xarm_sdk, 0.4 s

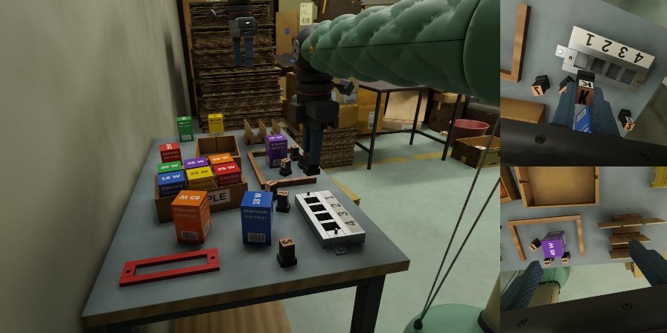R 616 -583 302, 0 0 -100, 0 -100 0, 110. L 590 -198 139, 0 0 -100, 3 100 0, 19. Camera 873 293 372, -26 -87 -41, -95 31 -5
right.set_servo_cartesian([615.9, -583.3, 301.9, -179.8, 0.1, 0.1])
right.set_gripper_position(850)
left.set_servo_cartesian([589.5, -197.9, 138.6, 179.8, 0.0, 178.0])
left.set_gripper_position(145)

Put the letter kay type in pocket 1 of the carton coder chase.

right.set_servo_cartesian([616.1, -583.0, 301.8, -179.7, 0.2, 0.1])
left.set_servo_cartesian([582.0, -203.1, 88.2, 179.7, -0.1, 172.0])
left.set_gripper_position(0)
